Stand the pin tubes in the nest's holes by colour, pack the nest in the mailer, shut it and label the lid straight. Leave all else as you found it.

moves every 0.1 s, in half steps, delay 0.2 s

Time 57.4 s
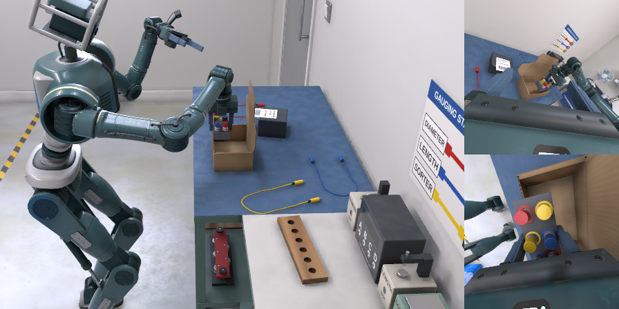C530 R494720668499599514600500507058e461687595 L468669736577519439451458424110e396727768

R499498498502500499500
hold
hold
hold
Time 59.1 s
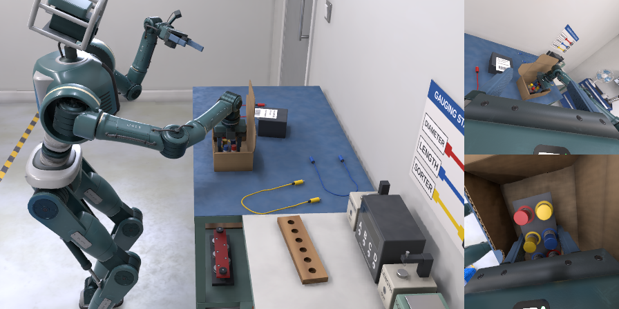C530 R502745669499599514600500508058e459697601 L468669736577519439451458424110e396727768

hold
hold
R497452500 L512506490511510501460
R499406498502500499474 L526514479524520504460
R501382492 L533516474529526505460
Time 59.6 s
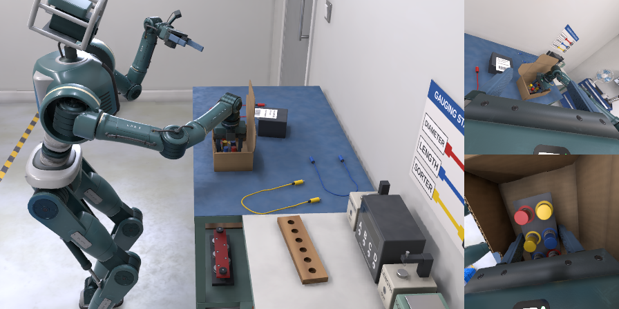C530 R502746669499599514600500508067e459697601 L468669736577519439451458424110e396727768

R501390479503500500500 L531516475529526505460
R502400455504500502500e502464465 L532516476529526505460
R503410431506500501500 L531516478528524506460
R504418419506500501500e496464434 L532516476529524505467
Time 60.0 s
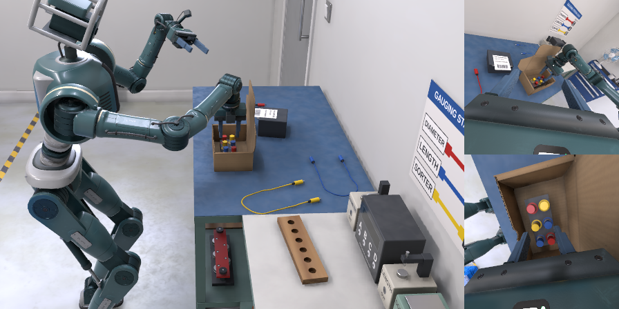C530 R502724667499599515600500508044e461687598 L474672731565533432439470426082e402719772

R506418418506500501500e493450431 L531516478529524505500e531476501
R506418418507500502500e487440433 L531516478529526505500e553460486
R509422418507500502488e486448444 L531516478529526505500
R534438424508500501500e489462468 L532516476529526505500e552456481
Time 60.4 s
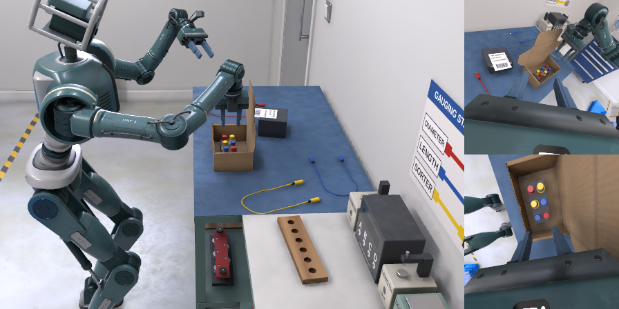C530 R503706651499598519600499508041e460679586 L480675726551550430427482434046e411710773

R562458437508500501500 L532516479528524506500e536444494
R583484459506500501500 L530512483527522504500e527438499
R588508478506500501500 L526514487524520504500e524444498
R571516492 L527514486524522504500e527446491
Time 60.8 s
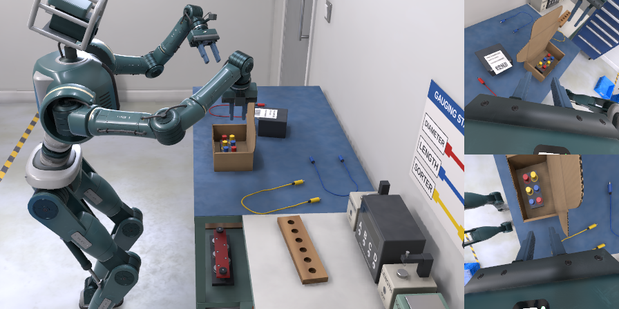C530 R510693636498597525600500507029e458670578 L487678721535566434416491446040e421700770

R536510497 L530514483527522504500e532440485
L531514481529524505500e534436478
L531514481529526505500e533438471
L535516482529526505500e535438464
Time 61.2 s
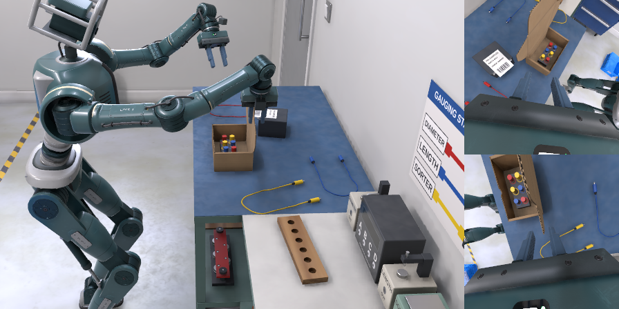C530 R524694633498596528600500508029e460667589 L494682718521580444408497461040e429684767

Re499502498 L537516483528524503500e533436458
L545520482528524503488e536446446
L554522477530524502500e547450424
L562530475525520503500
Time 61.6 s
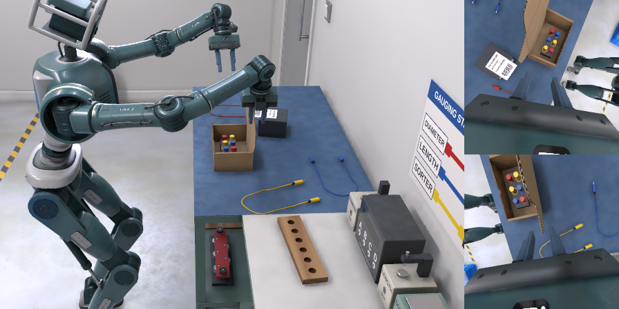C530 R524694633498596528600500508029e460667589 L500685715510590457403500477040e435674761

L571538474514512502500
L571542476507506499500
L546528486
hold
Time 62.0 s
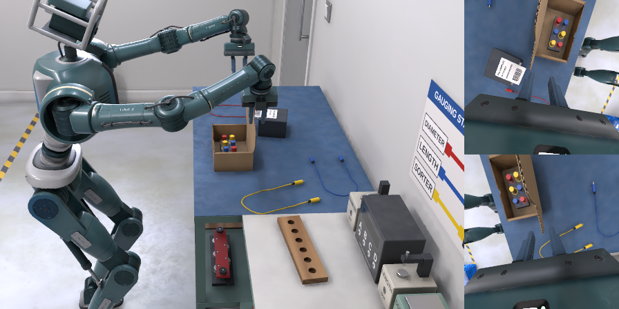C530 R524694633498596528600500507029e460666589 L513691710502596471400499492028e444666743

hold
hold
hold
hold
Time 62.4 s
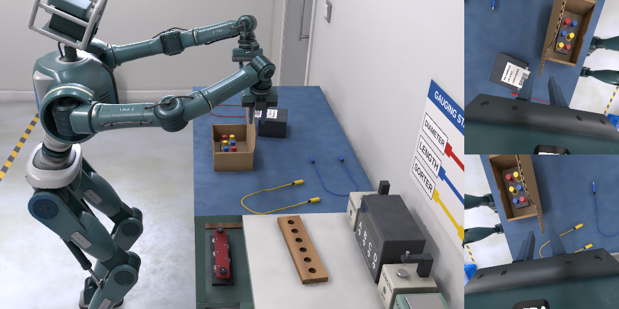C530 R524694633498596528600500507029e460666589 L518694708502596473400500493028e447665736

hold
R498524507 L500526490
R497548513 L499552480
R496564514 L501566476500502503500
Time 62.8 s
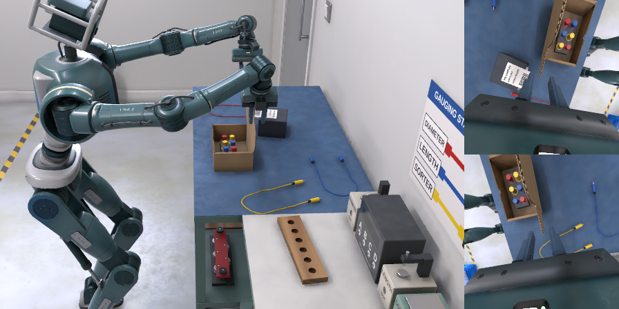C530 R524694633498596528600500507029e460666589 L518694708503596472400500492028e447665736

R496556514500502500500 L501558479
R496534508 L499536486
R498512504 L499514496
hold
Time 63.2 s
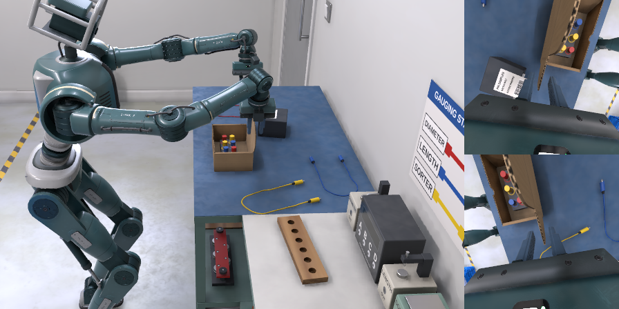C530 R523707636498596528600500507029e460674586 L518707703501596473400499493028e447673737

R500500500500500500472 L500500500500500500472
hold
hold
hold
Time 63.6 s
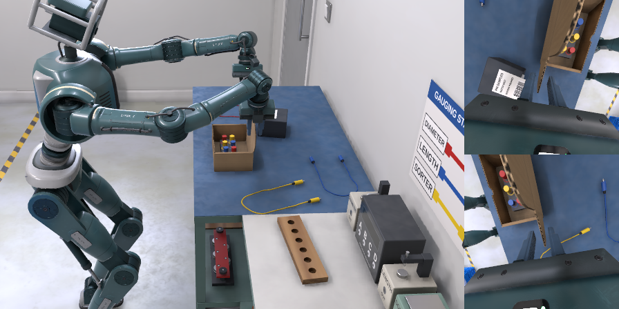C530 R523707636498596528600500507017e460674586 L518707703501596472400499493016e447673737

hold
hold
hold
hold
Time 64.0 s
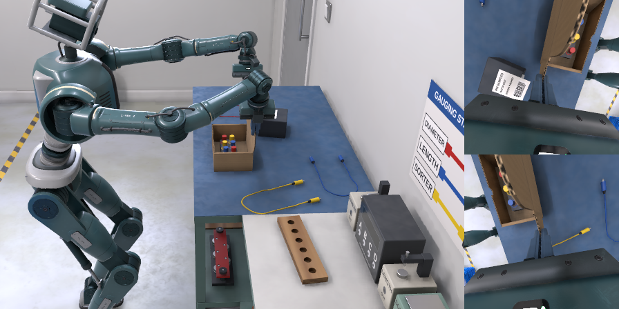C530 R523707636498596528600500506002e460674586 L518707703501596472400499493002e447673737

R494500499500514500500 L493498498500484500500
R488500502501530502500 L487498497499470498500
R486500501501538502500 L485498497499462498500
R487500503500538503500 L486498496499462498500
R487500503500538503500 L488498494499462498500
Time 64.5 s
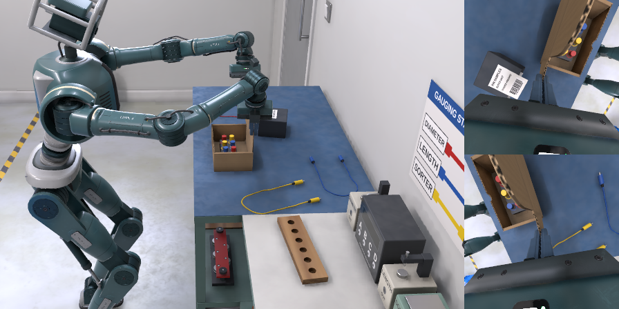C530 R521707636502596528600500493002e460675583 L517707703506596473402500479002e446674741

R487500506500540500500 L488498494499462498500
R487500506500540500500 L488498492497462500500
R489500506500538503500 L490500490498462501500
R489500506500538503500 L490498490498462501500
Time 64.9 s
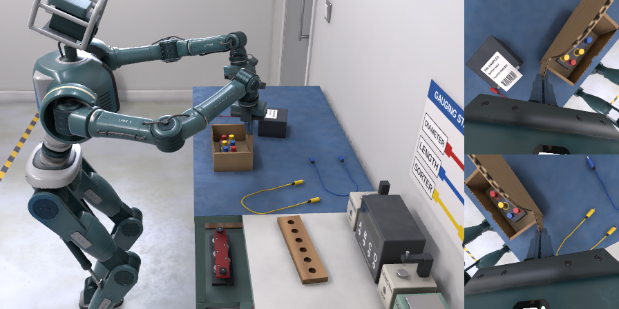C530 R519707637510596526594499465002e458677577 L514707702513596476412501453002e443677747

R488500507500538503500 L490498490499462498500
R489500509500538500500 L490498490499462498500
R489500509498538501500 L491500489499462498500
R490500510500538503500 L493500488499462498500
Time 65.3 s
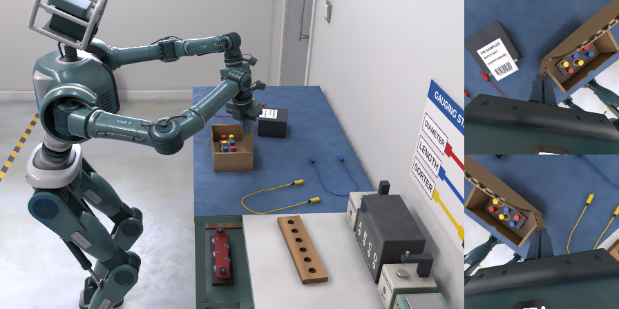C530 R516707638517596523581500441002e457677575 L512707701519596481428500431002e442678750

R490500510500538503500 L494498487497462500500
R492500512500538503500 L494498487497464500500
R492500512498538501500 L494498487499464498500
R493500513498538501500 L496498485499462498500
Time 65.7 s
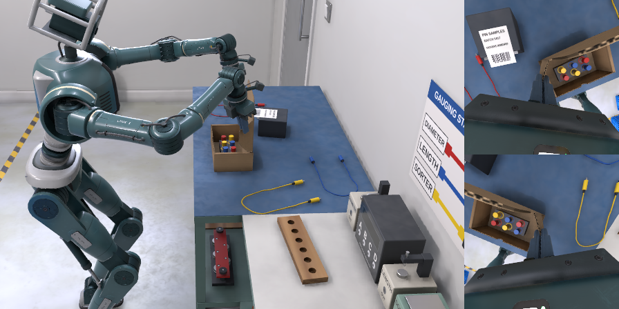C530 R515707640522596517561500421002e457677575 L510707699524596486450500413002e441678751

R494498512500536503500 L496498485499462498500
R496498514500536503500 L499498486499464498500
R496500514501538502500 L499498486499464498500
R494500515500538500500 L499500486499462498500
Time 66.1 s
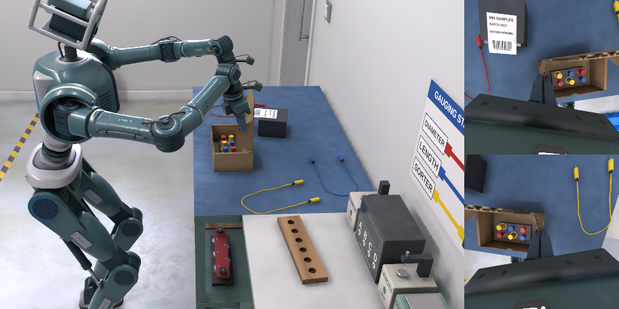C530 R513707642526596509534500406002e458676578 L509707696527596494479500402002e443677748

R493500513500536497500 L496500485499464496500
R487504513502530490500 L490504488500470487500
R482508509502522480500 L483508488500480477500
R475512504502510470500 L478512492499490467500
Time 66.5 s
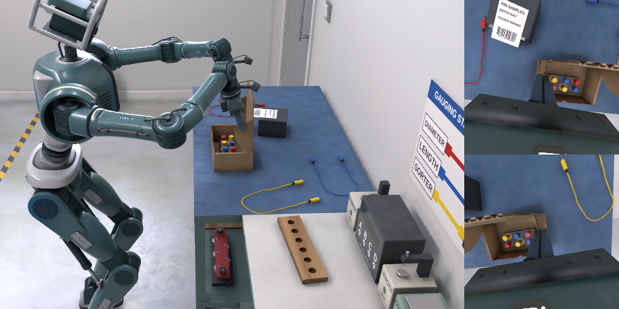C530 R512707644530595503511500401002e459676580 L509708694529596501502500400002e444677746

R474514503502502465500 L475516494501496463500
R473518501501500463500 L473520496500500462500
R474520500501500463500 L473522496500502462500
R476524502502498465500 L475526497501502463500
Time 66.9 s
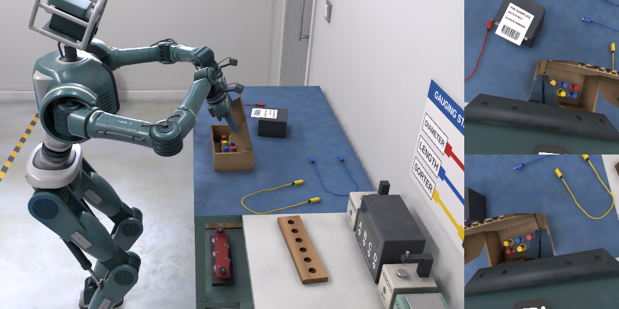C530 R507710645551586502503501400002e457679575 L504710693551586505511500401002e440680752

R477524500500498464500 L476528496501502463500
R480526501500498464500 L479530496501502463500
R481524502501498466500 L482528497501502466500
R488516502501498479500 L486518496501502479500
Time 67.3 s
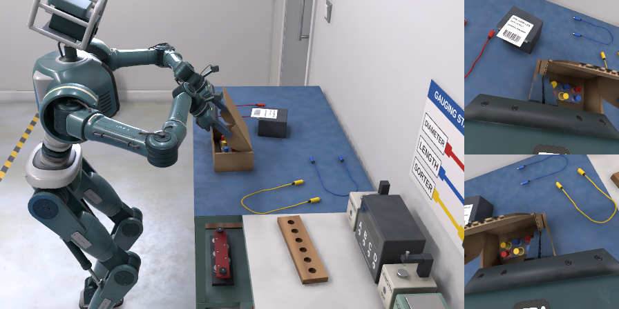C530 R502715644572569503503502400002e454684569 L499715693572569506511498401002e436686759

hold
hold
L500504497500504500500
hold
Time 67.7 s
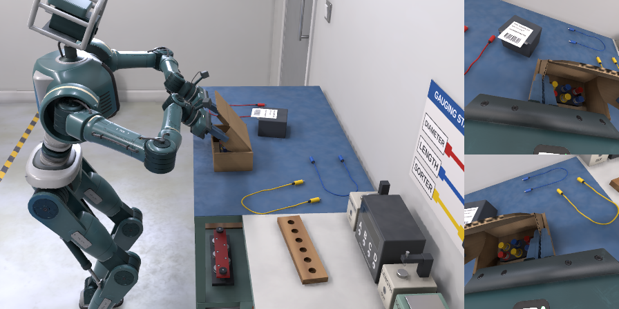C530 R500718644581559505504503400002e453688567 L497718693581559507511498401002e433691761

hold
L499502496500502500514
hold
hold
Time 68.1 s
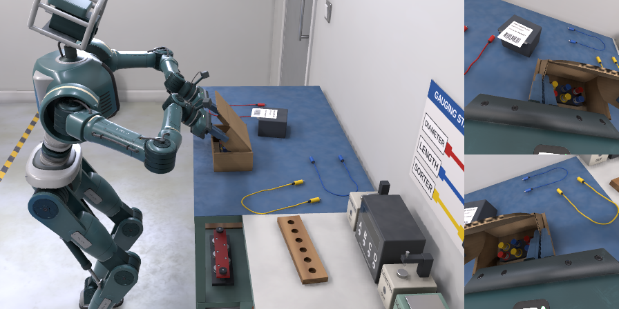C530 R500718644581559504504503400002e453688567 L497718693581559507510498401002e433691761

hold
L497498503
L475484504494500502500
L457470507487498506500
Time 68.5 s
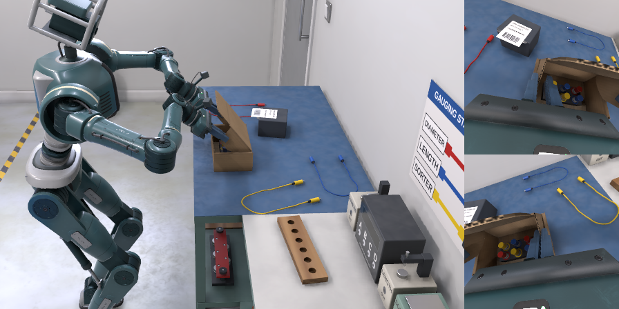C530 R500718644580560505504503400002e453688567 L497718692581559506509498400016e433691761

L466474515478496510500
L488486523471494515500
L501496527467492519500
L504496527467490519500
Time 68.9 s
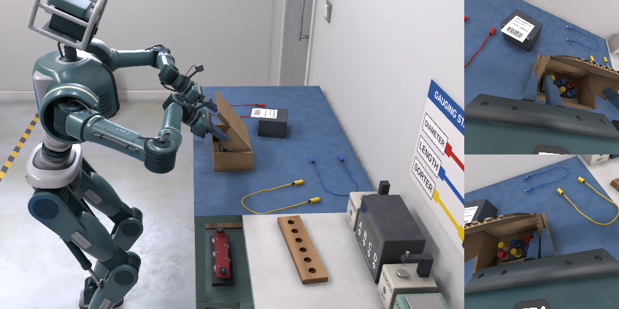C530 R500717644580560505504502400002e453688567 L491713694578563500512487402016e430690765

L503496526467490519500
L502496522468492518500
L501498517468492518500
L503500513468492518540
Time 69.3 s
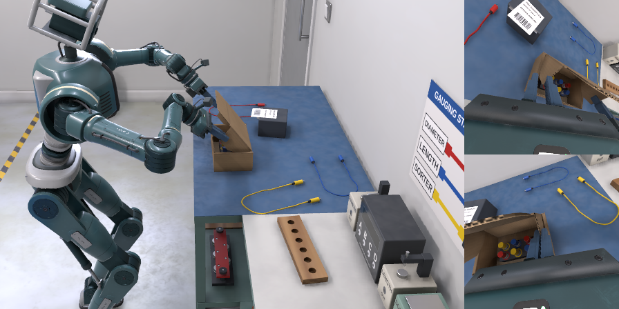C530 R500718644580560505504502400002e453688567 L491712699569572489521465409016e423690771

L503500510467490519540
L503502507467490519540
L504500505467492516540
L504502502467492516540
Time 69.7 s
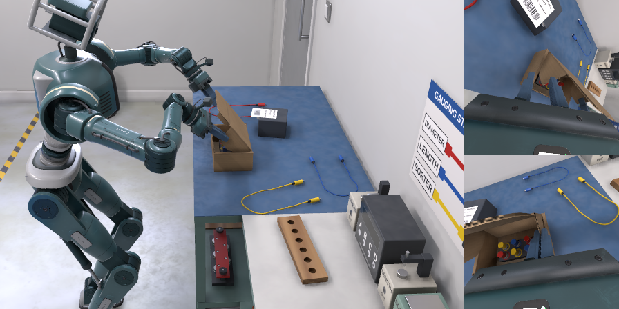C530 R500718644580560505504502400002e453688567 L492712702559576473534446423039e417692776

L503502500468492518536
L503504497467492519500
L505502496467490519500
L505504496468490518500
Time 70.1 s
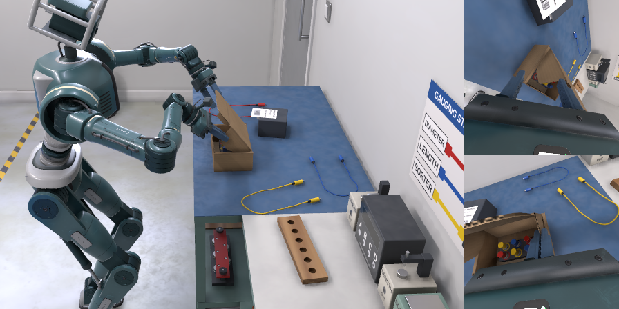C530 R500718644580560505504502400002e453688567 L492713702552575458545434440075e414694777

L505502496467492516500
L505504496467492516500
L505504496468492518500
L505502493468492518500
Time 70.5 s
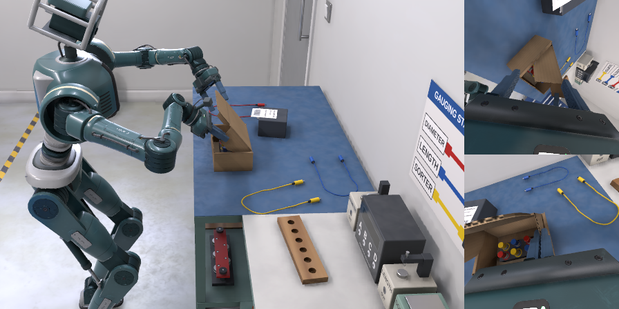C530 R500718644580560505504502400002e453688567 L493713701547570446556429457084e413696777

L505502493465492518500
L505502493467490519500
L506502495468490518500
L506502495467492516500
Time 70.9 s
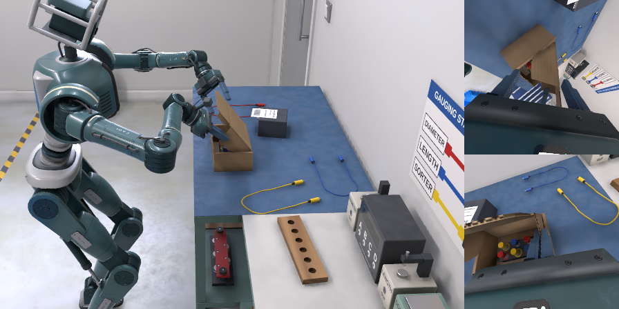C530 R500718644580560505504502400002e453688567 L494714700542561432567429478084e411700777

L505502496467492516500
L505500496470492517500
L505500496480494511500
hold
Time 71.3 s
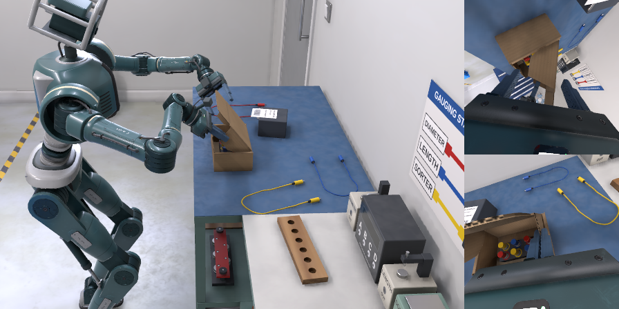C530 R500718644580560505504502400002e453688567 L495714699540548422576435499084e409704777

L500500500
hold
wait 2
L511512481
L521526462501498502500
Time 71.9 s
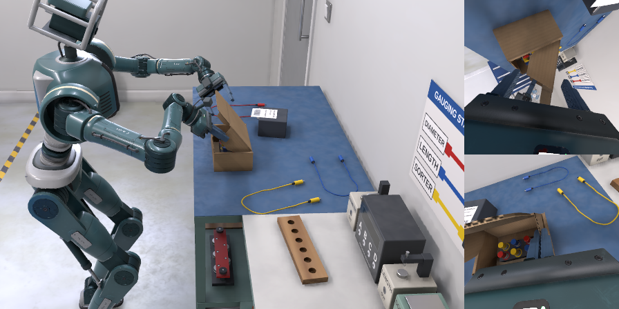C530 R500718644580560505504502400002e453688567 L496714699540545420578438505084e408706776

L524530453
L520524458
L513514474
hold
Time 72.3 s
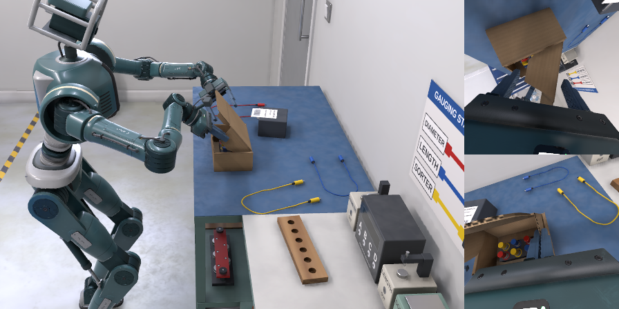C530 R500718644580560505504502400002e453688567 L499718693540546421579439505084e413708772

hold
L498500501500500500466
hold
hold
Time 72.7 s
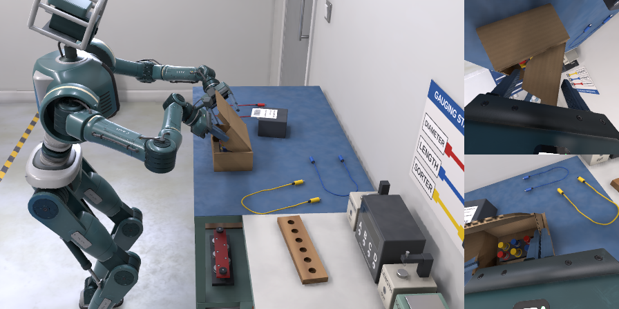C530 R500718644580560505504502400002e453688567 L501720689541546421579439505084e415709770

hold
hold
L500500500500500500500
hold
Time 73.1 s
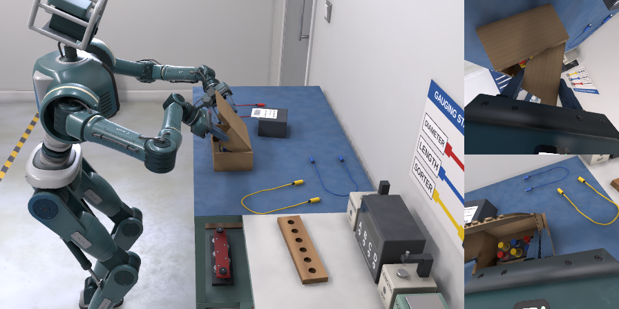C530 R500718644580560505504502400002e453688567 L501720689541545421579438505064e415709770

hold
R500498500499502498514
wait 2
R500500500502500499500
hold
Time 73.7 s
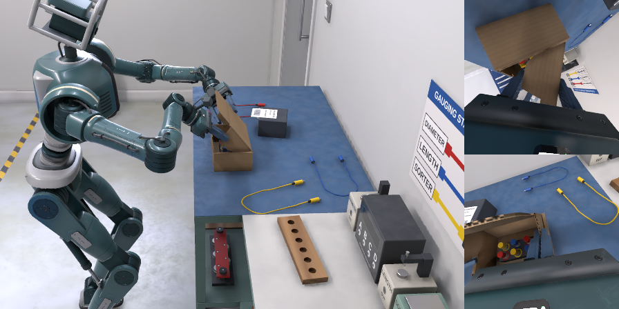C530 R500717644580560504504502400005e453688567 L501720689541545421579439505064e415709770

hold
R487488497497496500500
R467468494497490503500
R463458486497482505500
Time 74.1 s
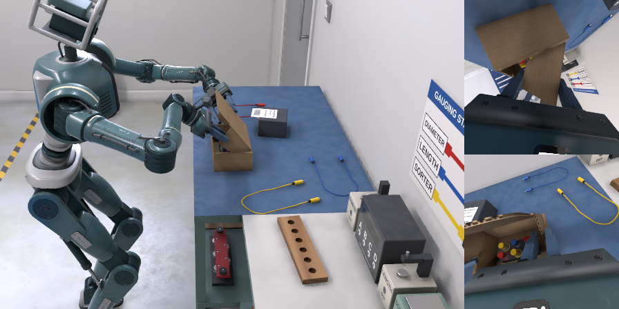C530 R500717644580559505504502400016e453688567 L501720689541545421579439505064e415709770

R481468477493472508500
R499480473492466512500
R505484471492464512500
R506482472493462513500
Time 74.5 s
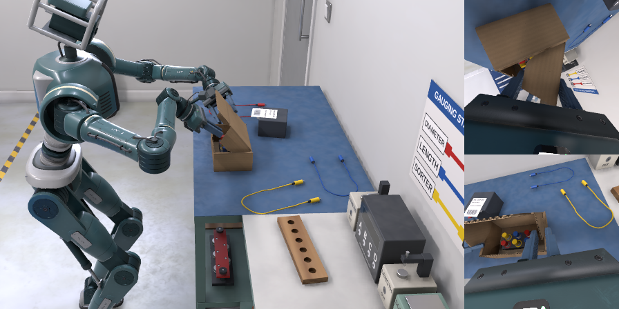C530 R495710640575564517523498403016e448683557 L501720689541545421579439505064e415709770

R506480472493462513500
R507480477492464512540
R509480482492464512540
R511478488492462512540
